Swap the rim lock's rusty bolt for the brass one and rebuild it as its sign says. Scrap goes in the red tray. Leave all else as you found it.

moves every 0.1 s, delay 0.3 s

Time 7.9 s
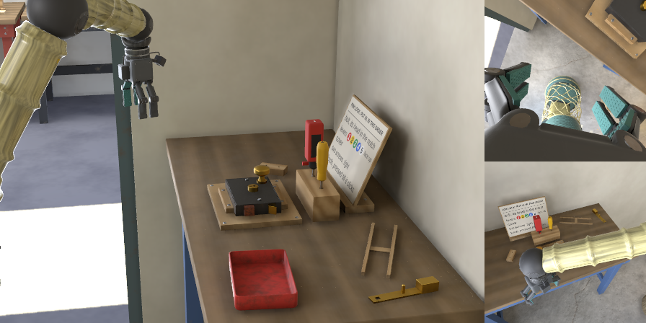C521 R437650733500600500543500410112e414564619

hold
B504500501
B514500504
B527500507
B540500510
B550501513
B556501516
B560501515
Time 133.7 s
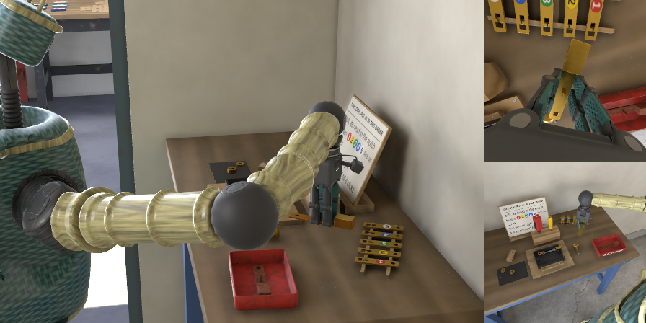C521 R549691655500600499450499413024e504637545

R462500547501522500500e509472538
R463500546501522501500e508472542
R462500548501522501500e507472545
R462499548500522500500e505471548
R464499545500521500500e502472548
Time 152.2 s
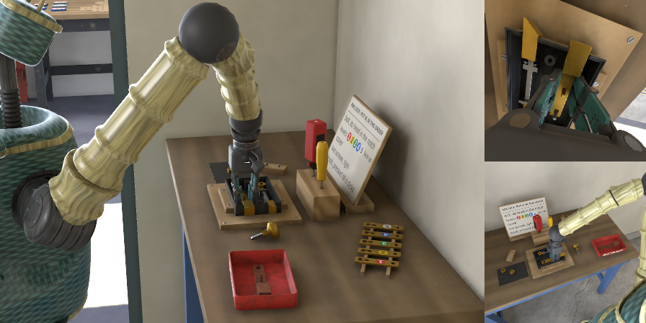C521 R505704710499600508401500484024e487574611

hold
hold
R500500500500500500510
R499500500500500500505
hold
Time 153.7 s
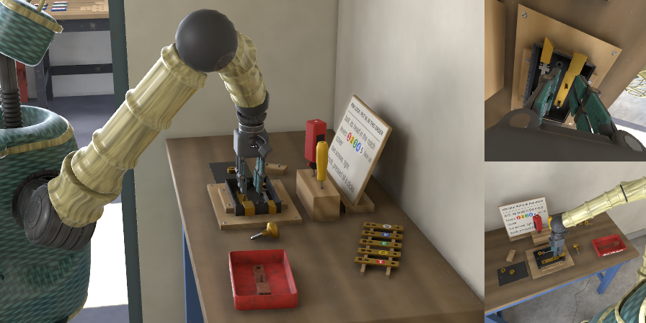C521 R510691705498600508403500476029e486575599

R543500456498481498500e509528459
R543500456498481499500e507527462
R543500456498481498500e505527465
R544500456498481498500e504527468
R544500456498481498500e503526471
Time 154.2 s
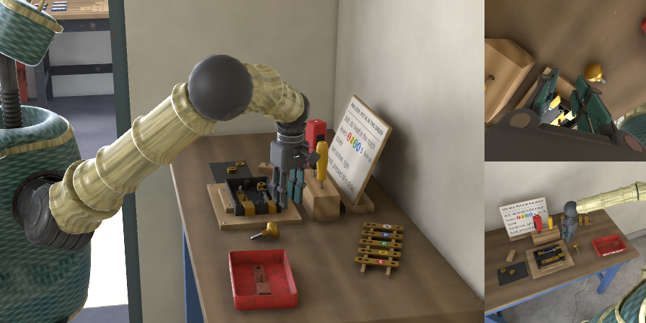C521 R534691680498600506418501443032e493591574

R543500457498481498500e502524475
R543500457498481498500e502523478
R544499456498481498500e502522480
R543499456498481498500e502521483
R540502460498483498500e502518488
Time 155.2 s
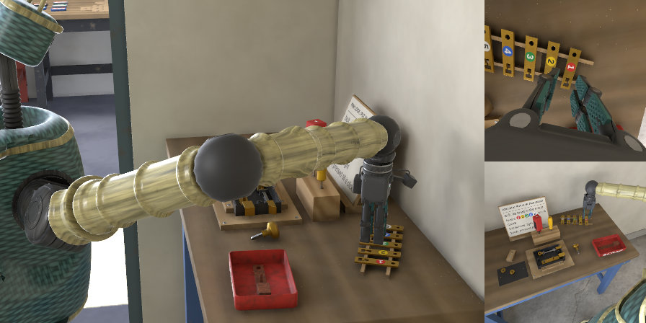C521 R578693634499600501471501404032e496618547

hold
hold
hold
R498509501
R497517501
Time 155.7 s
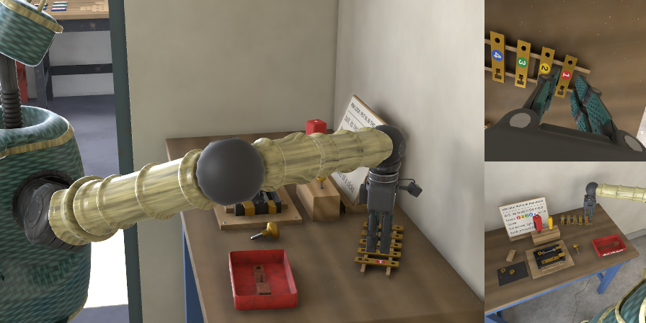C521 R579697633500600500473500404032e497619547

R498519500e503508498
R499516500e503508498
R499511500
R499507501
hold
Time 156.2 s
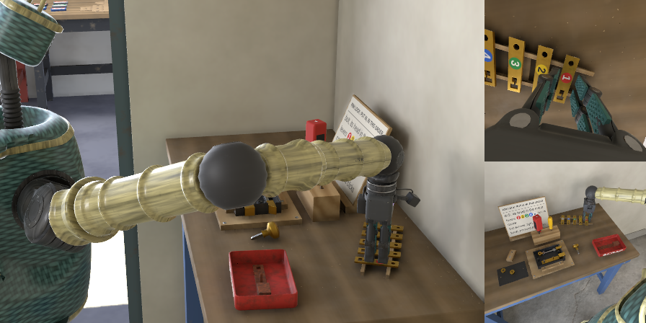C521 R579704633500600500473500404032e498621547

hold
R499501501500500500485
hold
hold
R500501500
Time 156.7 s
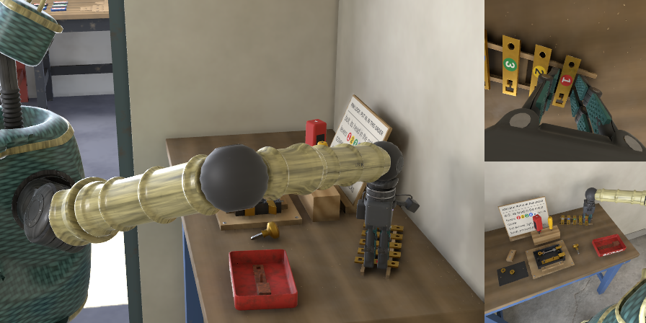C521 R579707633500600500473500404032e499622547

hold
hold
R500489501500500500504
R498477502500499500500
R493468507500496499500e495491500
R487466513499492499500e496490502
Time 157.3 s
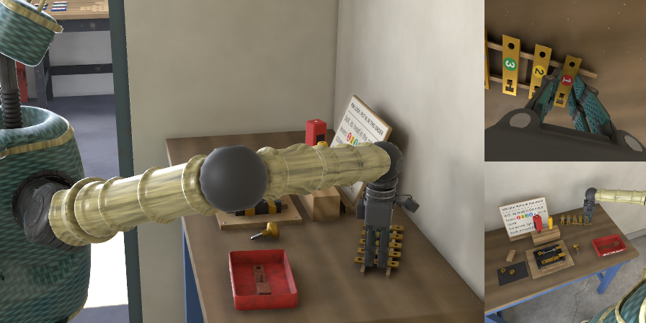C521 R579706633500600500473500404024e499622547

R479474523499485500500e498489506
R472483533500478501500e500490508
R467492537500475501500e503491511
R465497538500474500500e504492512
R465499539500474500500e505492514
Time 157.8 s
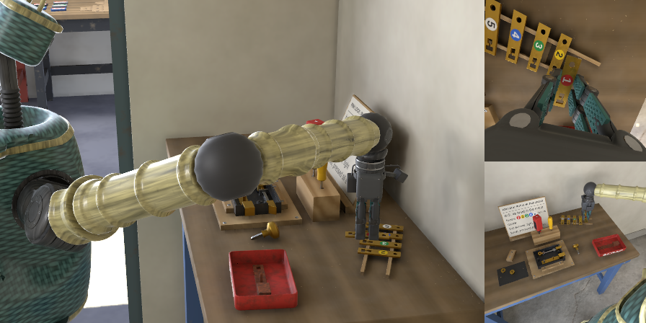C521 R572692641501600500491500400024e496617548

R465500539500474500500e506492516
R465500539500474501500e507492518
R465500538501474501500e508492520
R466500538501474501500e508492521
R465500539501474500500e508491524
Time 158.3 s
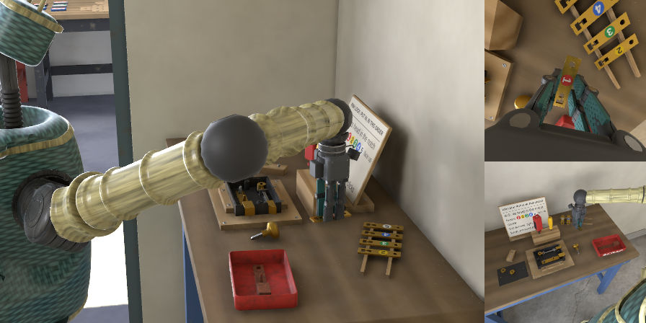C521 R553690662501600499539499408024e499612556

R465500539500474500500e508492526
R465500539500474500500e509492528
R466500539500474501500e509492530
R466500539501474501500e508492531
R465500539501474501500e508493532
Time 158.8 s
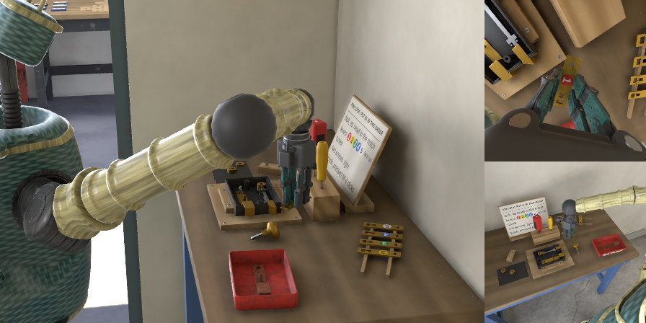C521 R535690683501600499579499438024e503607569

R465500538501474500500e508494534
R466500538500474500500e508495536
R466501538500474501500e508496537
R470505534501477501500e507498534
R476510527501482500500e507501528
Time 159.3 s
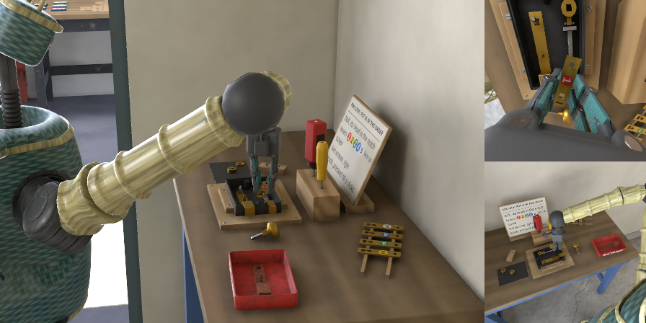C521 R516690704501600500599499483024e507602587

R486514515501490500500
R495514506
R500508501500499501500
R500502500
hold
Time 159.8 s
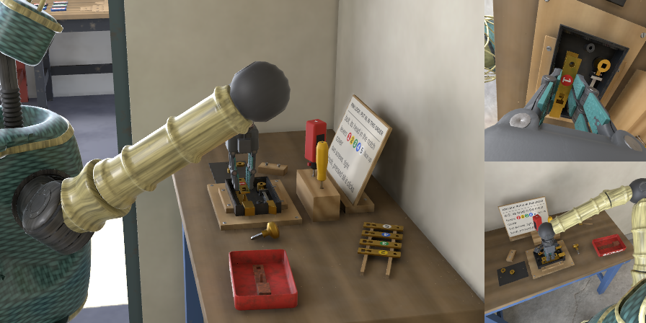C521 R504695718501600500599499515024e511601603

hold
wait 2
R500502500
R501504500
R501505500500501500500
R500504500
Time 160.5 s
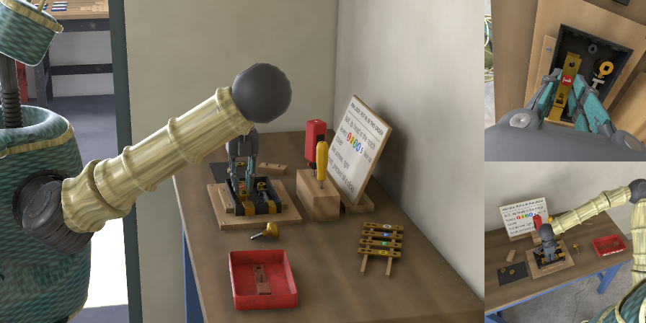C521 R504696718500600500599500516024e512602604

R499504500
R499505500
R500505500
R500505500
R500505500
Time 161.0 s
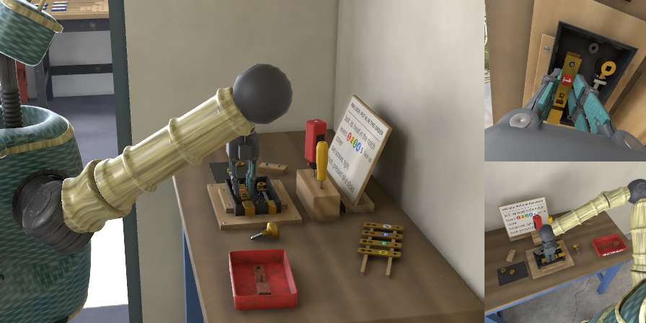C521 R504699718500600500599500515024e512602605

R500505500
R500504500
R500504500e503505500
R500505501
R500505500
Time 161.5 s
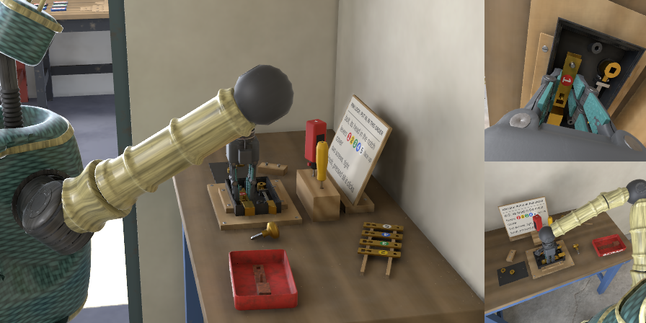C521 R504702718500600500599500515024e513603606

R500500500
hold
hold
hold
hold
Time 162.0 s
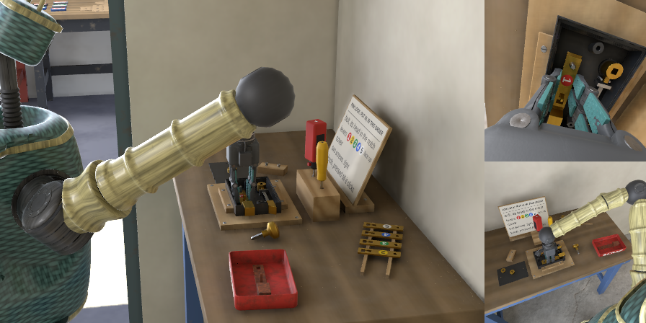C521 R504703718500600500599500515024e514604606

hold
R499500501500500500510
R499500501500500500505
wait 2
R499496500
R499486500
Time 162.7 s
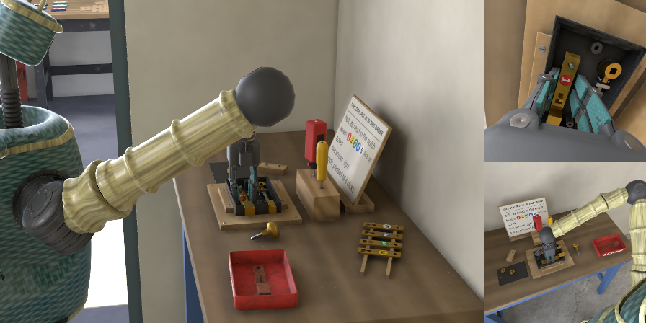C521 R504703718500600500599500515029e513604606

R501476498500501500500
R506472495500504499500e493493486
R513475488500509500500
R524485478500517500500
R532494471500524500503e494501468
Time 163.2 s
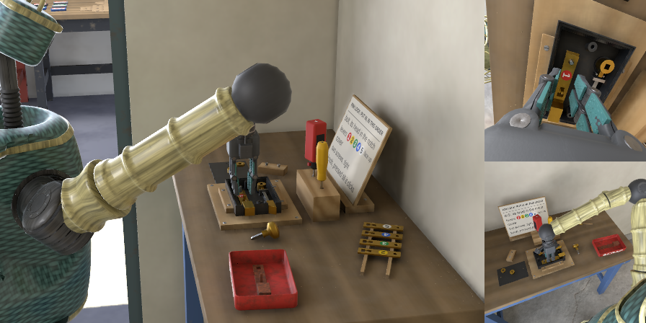C521 R505696717500600500599500514029e512602604

R535499468500526500500e496506467
R536501468500526500500e495506469
R535500468500525500500e494505471
R535499468500525500500e493505473
R536500467499526499500e494505475
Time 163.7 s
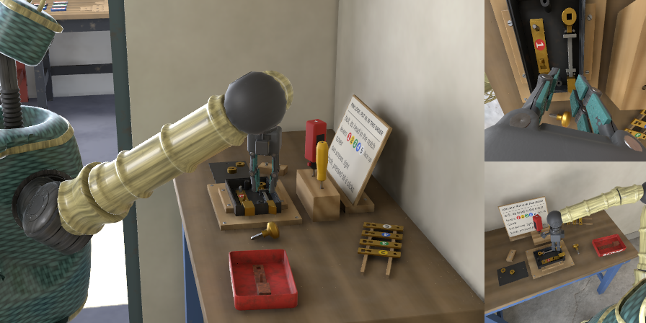C521 R520691703500600500597500475032e508602589

R536500468499526499500e494505477
R536499468500526500500e494505479
R535499468500525500500e494506480
R535499468499525499500e494505483
R536500468499526499500e495505485
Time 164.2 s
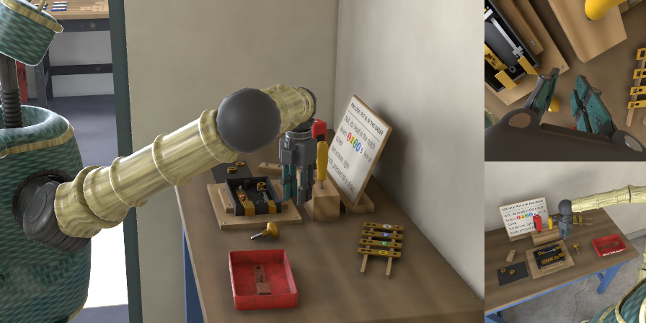C521 R540691685500600501574501432032e505606574

R536499469499526500500e495504486
R535499468500526500500e496504488
R535500468500525499500e496504489
R536499468499525499500e497503491
R536499468499526500500e498503494
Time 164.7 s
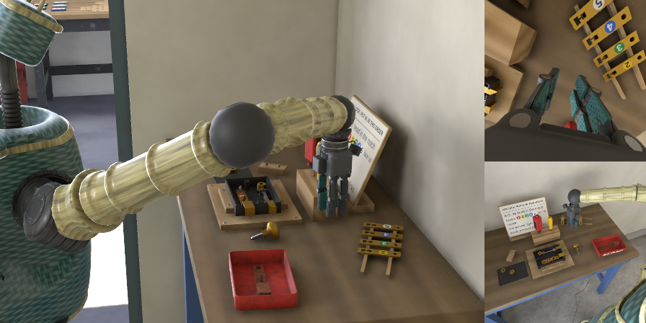C521 R559691666499600501533501406032e502609564

R534502470500525500500e499503495
R528508475500520499500e501505497
R521513481499515499500e503505499
R511515491499508499500e503505500
R503513498
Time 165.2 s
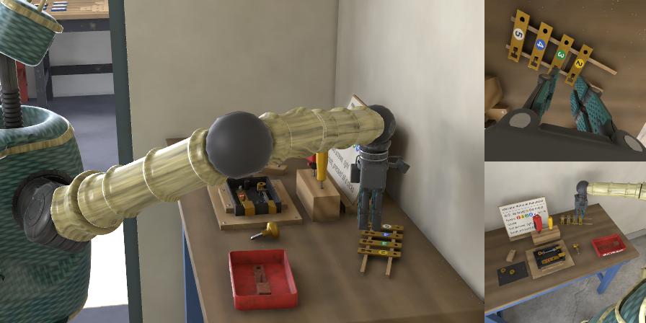C521 R578692649500600501486501401032e501612559

hold
R499500501500500500500
hold
hold
R499508500500501500500
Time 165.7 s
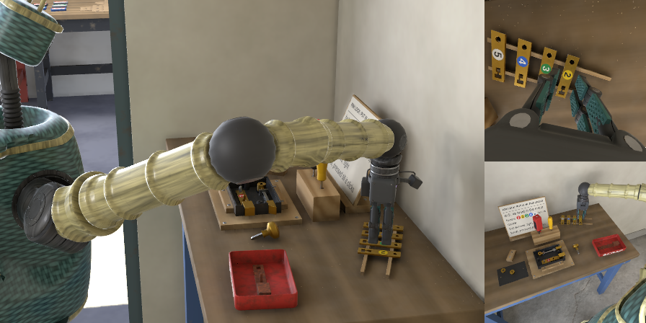C521 R583698645500600500475500403032e502614559

R499516499
R499519499
R499517499
R499512499e503505499
R500507500e502505499
R500503501e501502500
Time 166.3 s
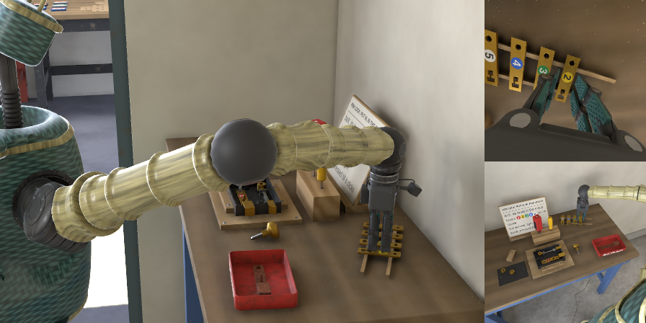C521 R582703644500600500474500403032e503615559

Re501501500
R500502501500500500485
hold
hold
hold
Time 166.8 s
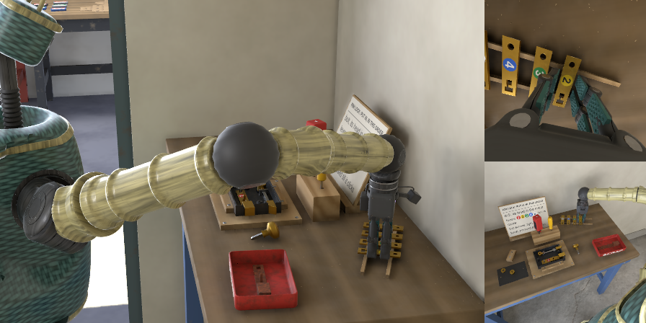C521 R582707644500600500474500403032e504617559

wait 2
R499491501
R498479502500499499500
R493468505500496499500e493491498
R486465510499492500500e493491498
R476472518499485500500e494491499
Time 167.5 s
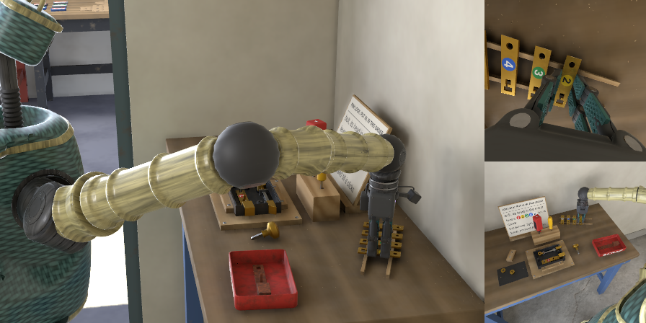C521 R582706644500600500474500403024e504616559

R467482525500479500500e495492501
R462491528500476500500e497495502
R460497529500474501500e500496504
R460500530500474501500e502496506
R460500530500474501500e503497508
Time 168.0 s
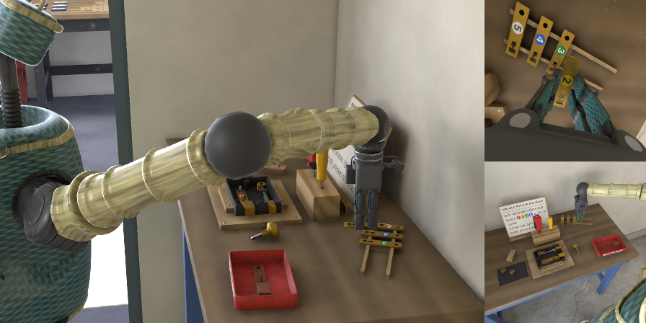C521 R572691652501600500496500400024e500611558

R460500530500474500500e503497509
R460500530500474500500e503495511
R461500530500474501500e505495514
R462500531500474501500e506494517
R463501533500474501500e506493521
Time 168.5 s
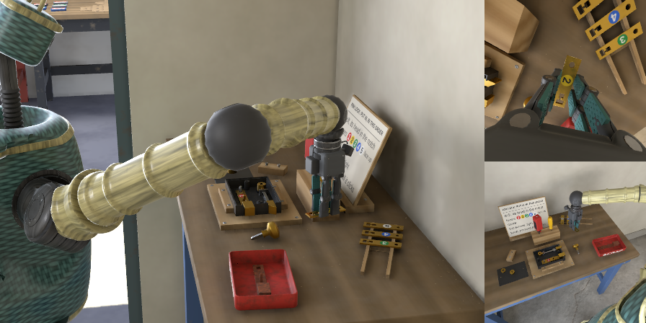C521 R551690668501600500544499410024e500609562

R464500535500474501500e507493524
R466500536500474501500e508493527
R467500537501475500500e509493530
R468501538501475500500e509494532
R469500538500474501500e508494535
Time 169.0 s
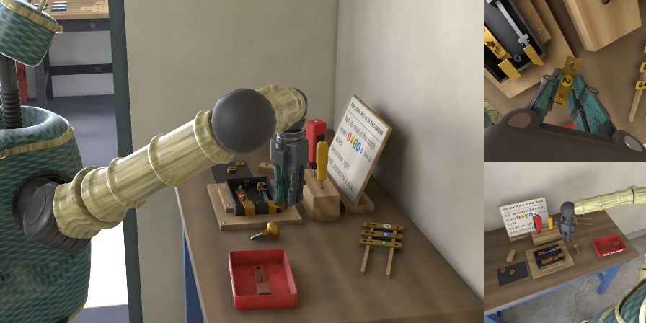C521 R531690686501600499582499442024e503605572

R468500539500474501500e508495537
R469501538501475501500e508497536
R473506533501478501500e508499533
R478511527501482500500e507502530
R487513516500489500500e506504519
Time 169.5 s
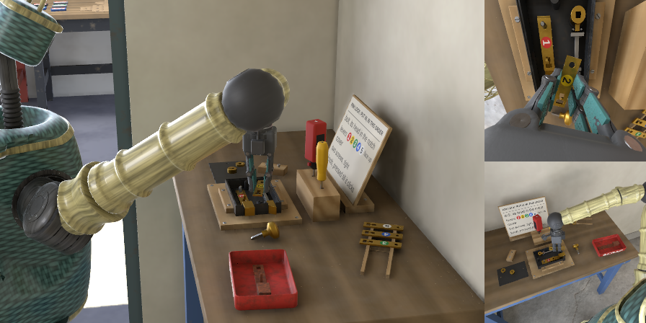C521 R513690706501600499599499488024e508600591

R495513506
R499508501501499501500
hold
hold
hold
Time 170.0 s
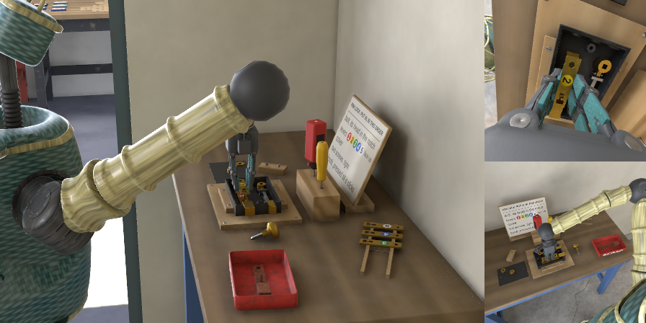C521 R504696718500600499599500515024e511601604

hold
R500500500
R500502500
R501504500
R501505501
R500505501
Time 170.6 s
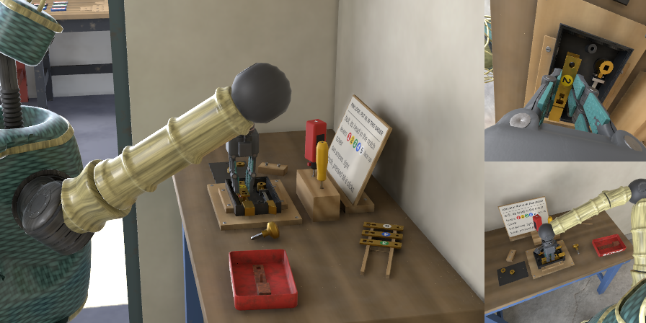C521 R504697718500600500599500515024e512602604

R499504500
R499504500
R500505500
R500505500
R500505500
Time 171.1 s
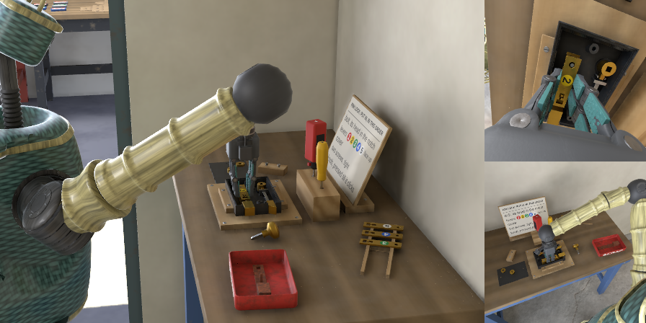C521 R504699718500600500599500515024e512602605

R500505500
R500505500
R500504500500500499504
R500500500500500500500
hold
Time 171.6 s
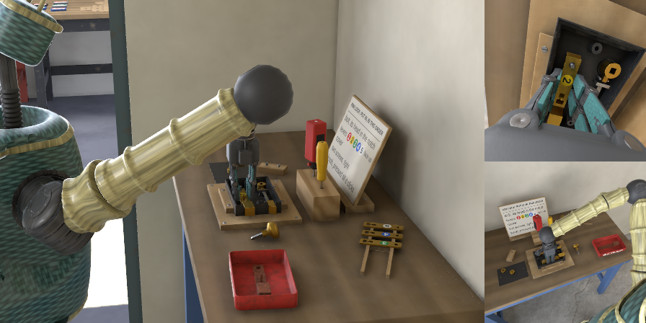C521 R504702718500600500599500515024e513603606

hold
hold
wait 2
R500500500500500499510
R500500500500500499507
R499500501500500500500
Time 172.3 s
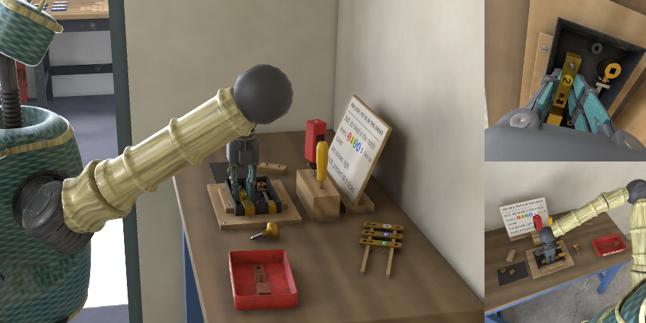C521 R504702718500600500599500515024e513603606

hold
R500493500
R500483500
R503476497500503500500
R509474491500508500500e493494483
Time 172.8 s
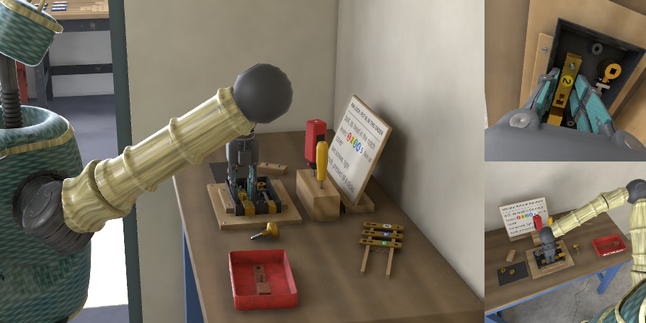C521 R504702718500600500599500515031e512602606

R518480482500514500500e494498476
R527490474500520500500e494500471
R532497470500524500500e494503470
R533500469500526500500e494504470
R533500469500526500500e494504472
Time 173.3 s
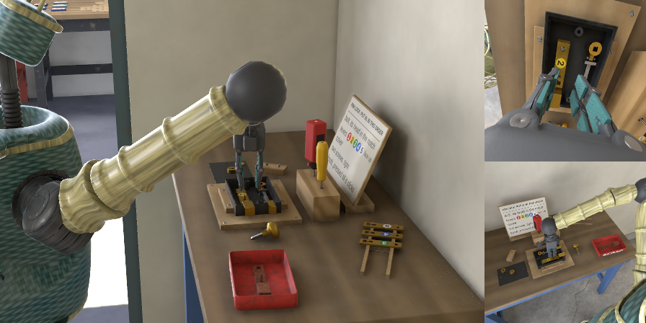C521 R510691712500600500600500499031e509599598

R533499469499525500500e494503474
R533499469499525500500e494504476
R533500470500526499500e493504477
R534500470500526499500e494504479
R535499471499525500500e495504482
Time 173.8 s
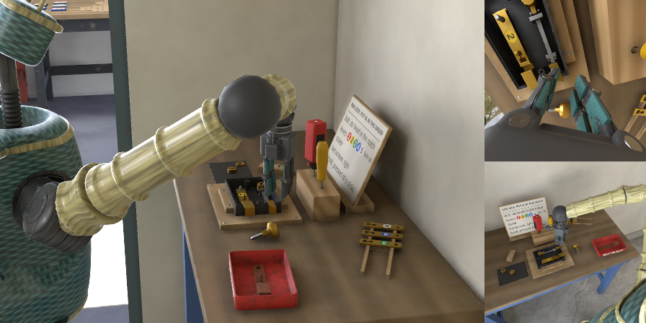C521 R528690695500600500588500453031e506602582

R535499473499525500500e496504486
R537499475500525499500e496503489
R538499476500525499500e497502492
R538500477499525499500e499502496
R539500478499525500500
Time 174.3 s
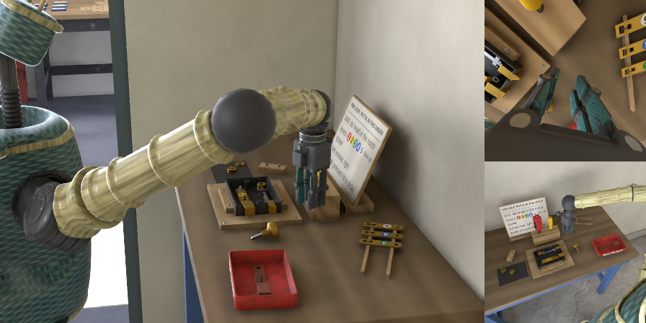C521 R547691678500600500555501416031e503605571

R540499478500525500500
R540499478500525499500e502501501
R539499478500526499500e503502503
R536504480500523499500e504502505
R530510484499519499500e506504506
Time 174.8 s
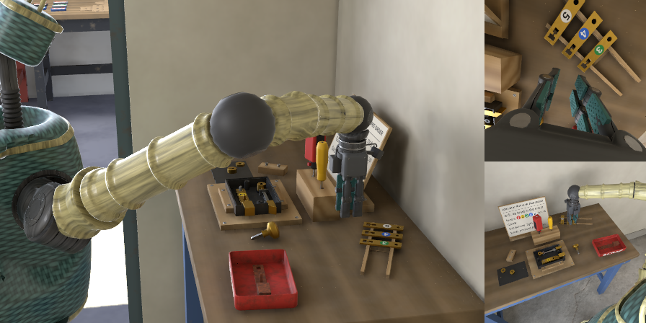C521 R569690665500600500510501400031e502606568

R520514490499513499500
R509515496500506499500
R502511499
R499504500500500500500
R499500501
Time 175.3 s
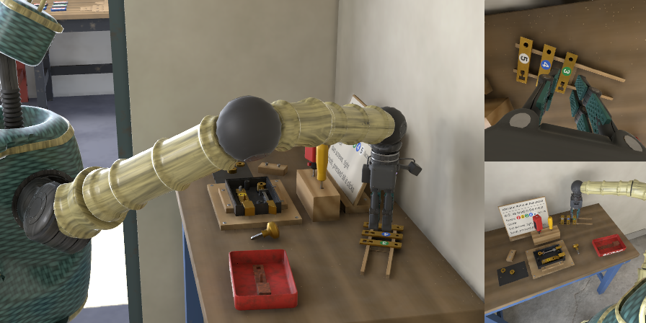C521 R585695656500600500475500403031e505608570

hold
hold
R499508501
R499517502500501500500
R500519502
R500516501e505507501
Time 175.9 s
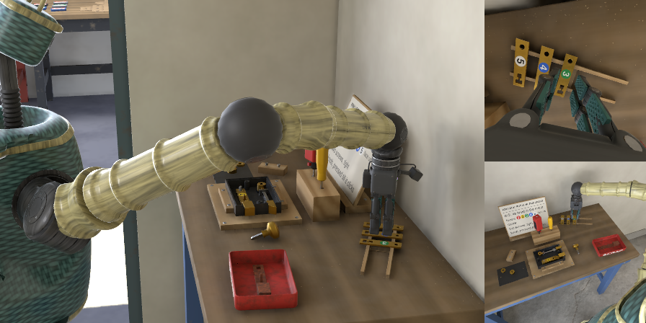C521 R585697656500600500474500403031e506609570

R499512500
R499508500
hold
R499502501500500500486
hold
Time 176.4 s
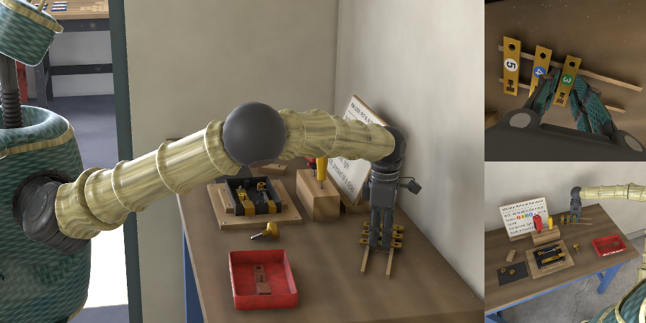C521 R585706656500600500473500404031e508612571

hold
hold
hold
R500502500
R500502500500500500504
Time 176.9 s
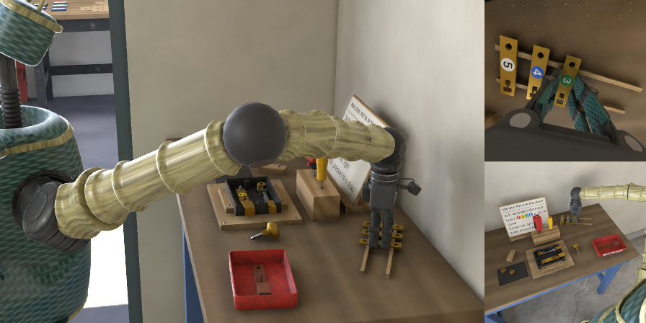C521 R585706656500600500473500404024e508612572

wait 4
R499490501
R498478501500499499500
R492468503500496499500e492492494
R484466506500492500500
R473473511500485500500
R462482515499478500500
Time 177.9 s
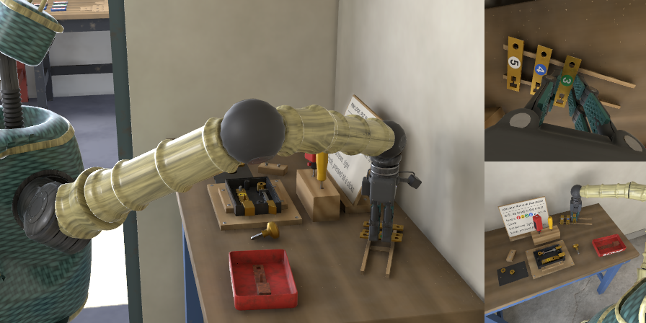C521 R585701656501600500475500403024e506610571

R456490517499475500500e493498491
R456496518500475501500e496502491
R456501517500474501500e497501493
R456501518500474501500e498500496
R456499520500474501500e500499500
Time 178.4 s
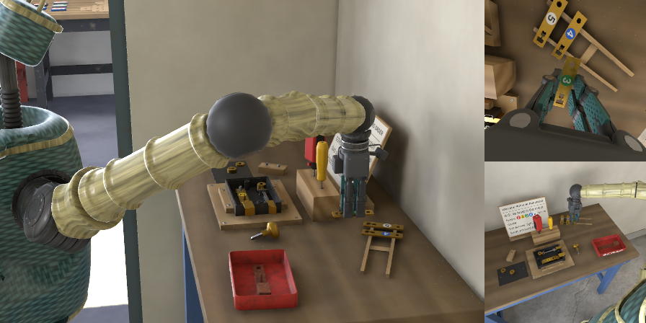C521 R566690664501600500510500401024e501606566

R458499523500474501500e501498504
R461500525500474501500e503497510
R463501528500474501500e505496515
R465500532500474500500e507495520
R467500534500475500500e508494524
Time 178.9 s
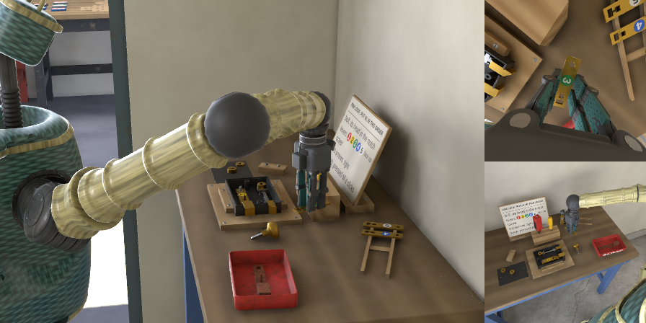C521 R543690675501600500557499418024e500605565

R468500536500475501500e508493528
R469500536500474501500e509495530
R469500536500474500500e509496531
R469500536501474500500
R469501537501474501500
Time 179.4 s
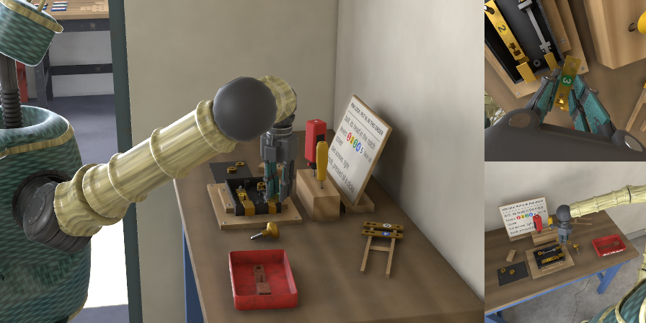C521 R525690693501600499589499454024e503601577

R470501536500475501500e508498535
R474505532500478501500e509502532
R479510526501482501500e508503527
R487513516501489500500e506504518
R495514506
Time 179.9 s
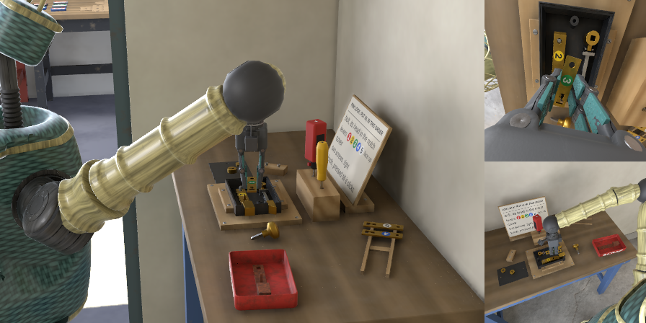C521 R509690712501600499600499501024e508599596

R499508501500499500500
R500502500
hold
hold
hold
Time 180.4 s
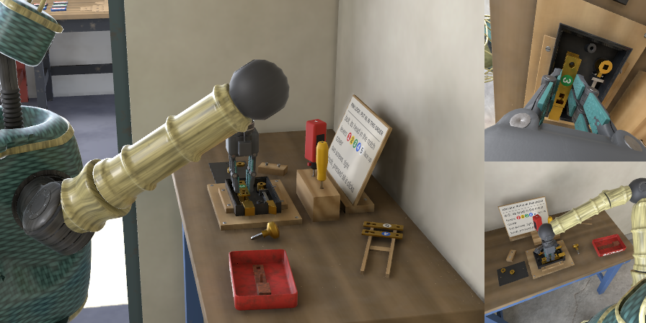C521 R504696718501600500599499515024e510600605

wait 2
R500501500
R501503499501500501500
R501505499
R500505500
R499505501
R499505501
